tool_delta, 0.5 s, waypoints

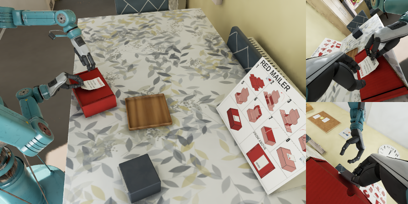R -336 727 832, 73 56 39, 49 -83 26, 0, tips 15 40 124, 22 51 126, 4 53 124. L -312 688 912, 4 100 2, -68 1 74, 34, tips 15 -22 124, 21 -71 125, 4 -71 125. Base. Camera 831, -1 71 70, 100 1 0

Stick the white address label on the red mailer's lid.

R500489504503500500500t501507498i498493497m501496498 L511460514499506514501t500500500i500500500m500500500 B500500500
